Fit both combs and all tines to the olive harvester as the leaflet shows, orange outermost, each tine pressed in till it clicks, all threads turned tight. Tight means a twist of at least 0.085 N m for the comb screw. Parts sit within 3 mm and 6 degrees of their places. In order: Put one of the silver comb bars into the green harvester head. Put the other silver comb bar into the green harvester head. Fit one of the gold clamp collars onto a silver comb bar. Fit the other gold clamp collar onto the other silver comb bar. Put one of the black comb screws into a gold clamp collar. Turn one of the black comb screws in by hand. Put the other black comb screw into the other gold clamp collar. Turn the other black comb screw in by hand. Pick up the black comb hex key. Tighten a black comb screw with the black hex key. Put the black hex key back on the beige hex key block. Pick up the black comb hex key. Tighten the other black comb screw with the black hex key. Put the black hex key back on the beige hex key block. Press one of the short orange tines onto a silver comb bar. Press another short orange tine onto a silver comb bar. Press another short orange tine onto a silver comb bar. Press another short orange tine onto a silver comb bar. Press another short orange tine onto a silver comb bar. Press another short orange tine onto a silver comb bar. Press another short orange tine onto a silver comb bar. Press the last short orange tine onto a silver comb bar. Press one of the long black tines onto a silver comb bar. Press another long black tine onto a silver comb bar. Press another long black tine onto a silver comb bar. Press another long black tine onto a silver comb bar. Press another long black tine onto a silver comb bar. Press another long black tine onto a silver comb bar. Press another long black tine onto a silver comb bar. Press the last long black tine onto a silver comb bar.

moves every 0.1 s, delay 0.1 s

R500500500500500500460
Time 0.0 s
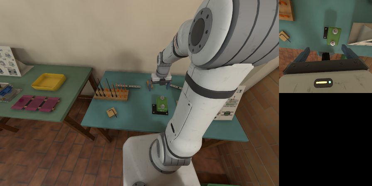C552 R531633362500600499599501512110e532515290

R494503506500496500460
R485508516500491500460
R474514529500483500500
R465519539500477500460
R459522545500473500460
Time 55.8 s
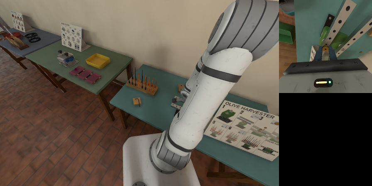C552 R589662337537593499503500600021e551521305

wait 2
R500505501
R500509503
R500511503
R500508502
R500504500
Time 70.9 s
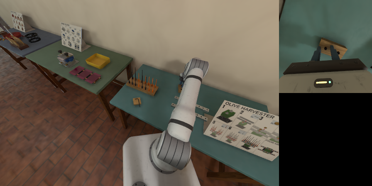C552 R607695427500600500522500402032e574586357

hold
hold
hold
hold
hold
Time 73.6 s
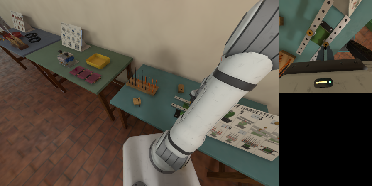C552 R589656338500600500522500402009e556520298

R499501498
hold
hold
hold
hold
hold
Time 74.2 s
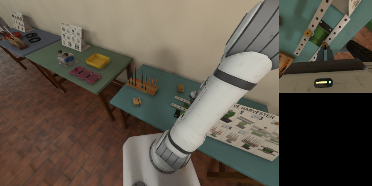C552 R589657338500600500522500402009e557520298

hold
R498506501
R496511501
R496513501
R498510500
R500509499
R500508499500503500500
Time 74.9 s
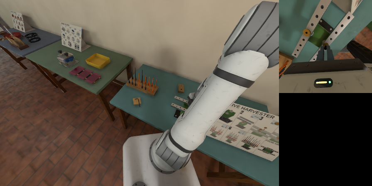C552 R588661338500600500522500402009e559522302

R500506500500520500500
R500502501500539500500
R500502501501550500500
R500503501501553500500
R500503501501554500500
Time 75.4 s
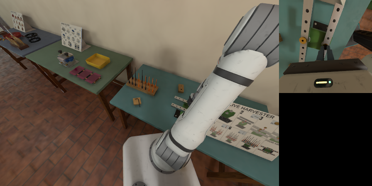C552 R588663338500600500470500404009e560523303

R500502501500554501500
R500502501500553501500
R500503500501553500500
R500503500501554500500
R500502500501551500500
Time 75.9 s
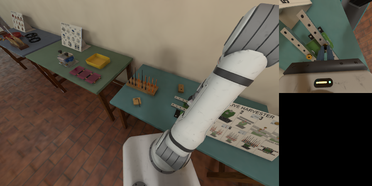C552 R589663338500600501406501465009e560523303

R500502500500533501500
R500502500500514500500
hold
hold
hold
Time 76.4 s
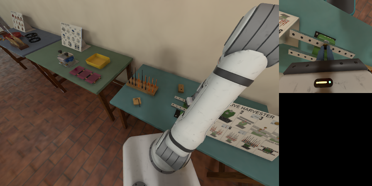C552 R589663338500600501400500504008e560523303

R500502500500500500510
R500501500500500500503
hold
R500500500
R500500499
R500501500
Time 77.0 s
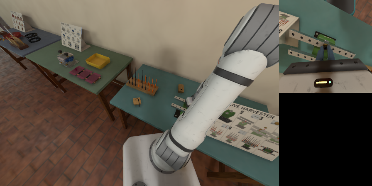C552 R589663338500600501400500504011e560523303

R498502505
R496501509
R496500498
R497500484
R501500481
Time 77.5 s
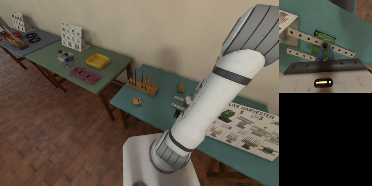C552 R588664339501600501400501504013e559523303

R505500490
R506500509
R503500521
R499500521
R495500509
